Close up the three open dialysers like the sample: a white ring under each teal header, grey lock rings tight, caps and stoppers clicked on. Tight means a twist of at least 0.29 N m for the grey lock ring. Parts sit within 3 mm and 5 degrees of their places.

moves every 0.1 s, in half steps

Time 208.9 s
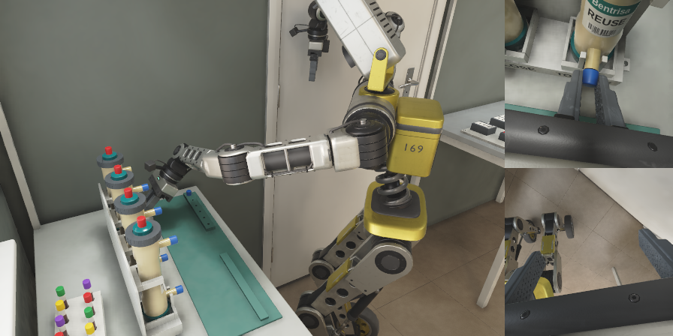C528 R556590591500600507520493598110e623551610 L418669487438572468454500589016e493608450

L496498498500500504513
L498498497
L499500498
hold
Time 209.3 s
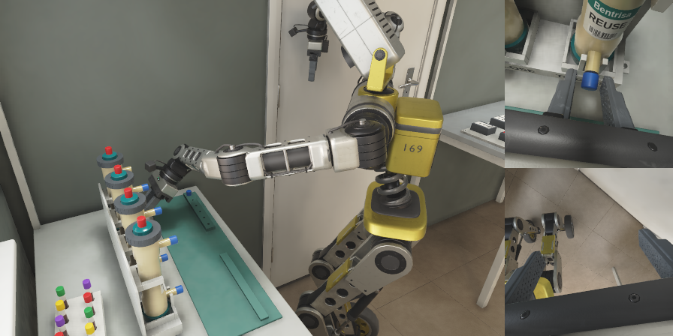C528 R556590591500600507520493598110e623551610 L417669486437571468454499589029e493608449

L502500503
L511500507
L524500511
L527500514
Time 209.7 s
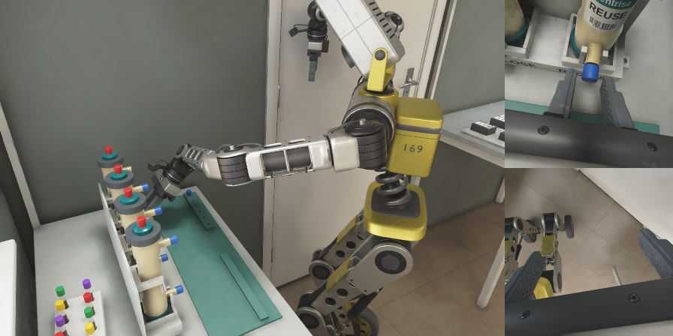C528 R556590591500600507520493598110e623551610 L419669488437571468454499589029e493608449

L525500513
L515500509
hold
hold
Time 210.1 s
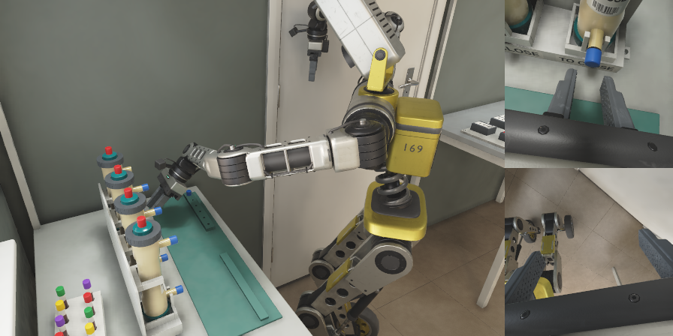C528 R556590591500600507520493598110e623551610 L423669490437571468454499589029e493608448

L500500500500500500471
hold
hold
hold
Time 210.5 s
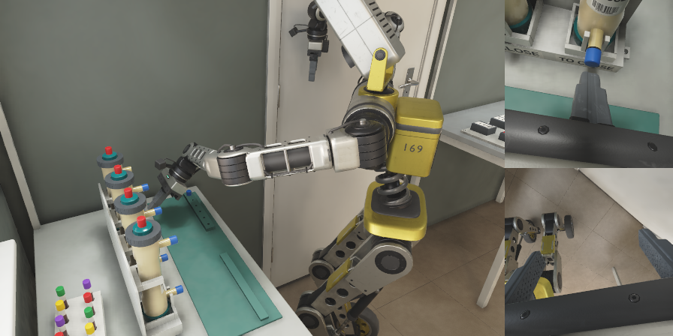C528 R556590591500600507520493598110e623551610 L423669490437571468454499589000e493608448

L499500498
L491500494
L482500490
L475500487
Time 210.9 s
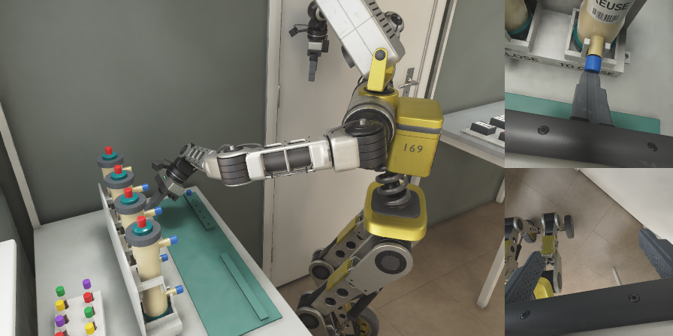C528 R556590591500600507520493598110e623551610 L421669489437571468454499589000e493608448

L474500488
L469498481
L465500475
L467498471
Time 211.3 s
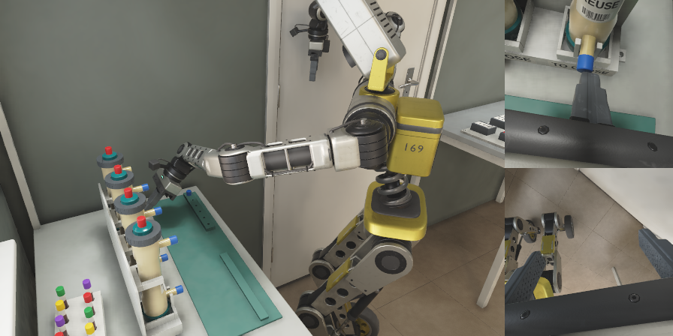C528 R556590592500600507520493598110e623551610 L420669490438573471456499590000e493608450

L470498467
hold
L470498467
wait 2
L479498471
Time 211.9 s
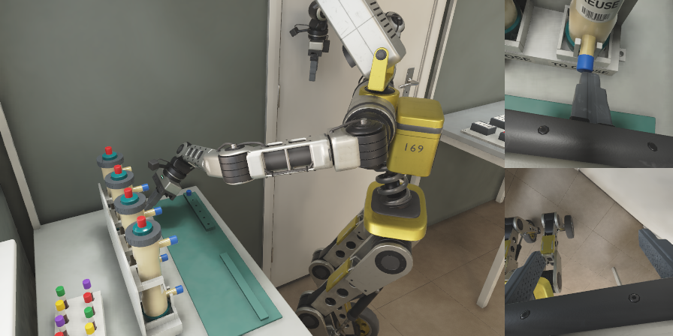C528 R556590592500600507520493598110e623551610 L420669490438573471456499590000e493608450

L487498475
L494498483
L501496490496498505529
L514492500
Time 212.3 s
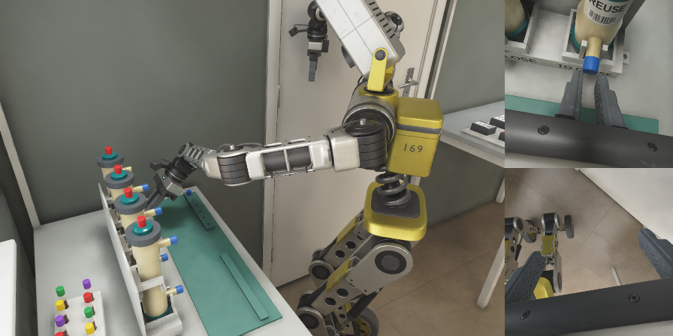C528 R556590591500600507520493598110e623551610 L421669488437571468455499589028e493607449

L526488512501496502500
L540486534520490502500
R501500502 L544486551540482501500
R500500500 L539494558566470499500
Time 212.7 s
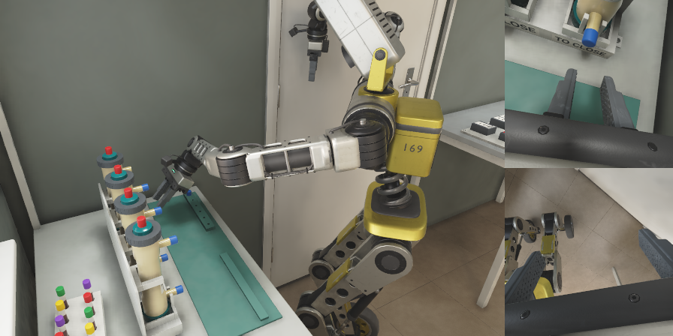C528 R556590591500600507520493598110e623551610 L429666497439576478447481582029e493607446

L532500562584458495500
L529500569592452489500
L532500574593448482500
L532498574593446475500
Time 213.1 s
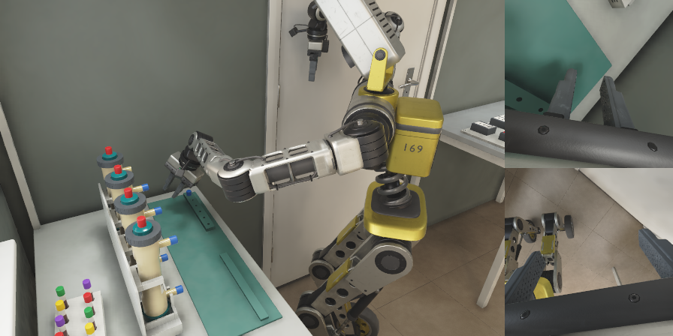C528 R556590591500600507520493598110e623551610 L436666512449585513421448532029e495612440

L532498574591446469500
L532500574589448461500
L530502571583450455500
L528510563571458455500
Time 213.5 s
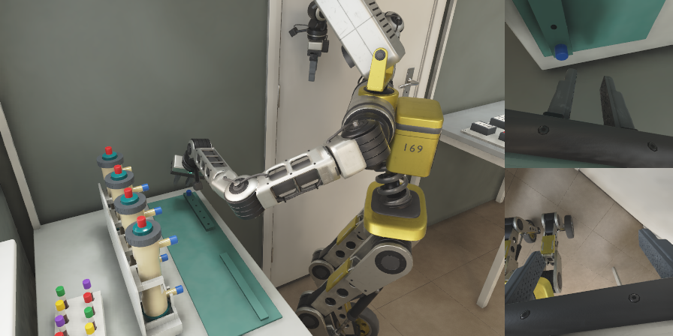C528 R556590591500600507520493598110e623551610 L442666525460580545408468476029e499622438

L523518552558466461500
L515526535540478473500
L509528518523488483500
L504518507
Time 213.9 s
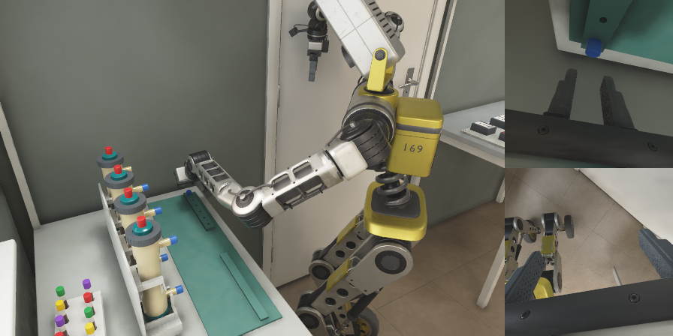C528 R556590591500600507520493598110e623551610 L445671533467571563411500454029e503630439

L501506502
hold
hold
L500510500
L500522500
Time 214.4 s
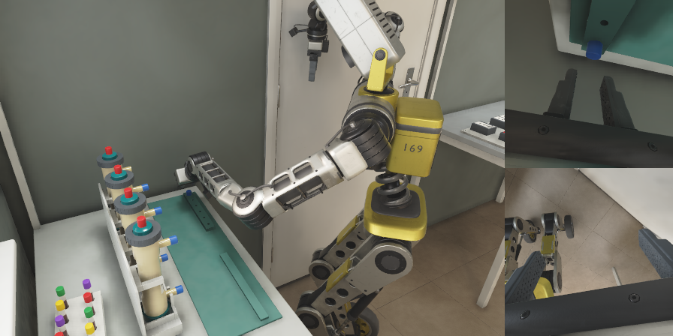C528 R556590591500600507520493598110e623551610 L445671534467571563411500454029e503631439

L501532502
L500534500
L500528500
L500520500
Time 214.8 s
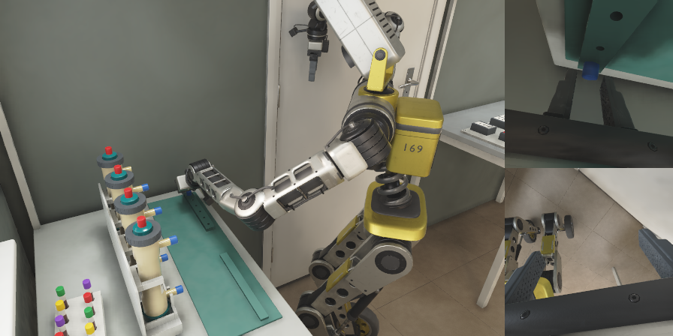C528 R556590591500600507520493598110e623551610 L445678534467571563411500454029e505633440

L500510500
L500504500500500500471
hold
hold
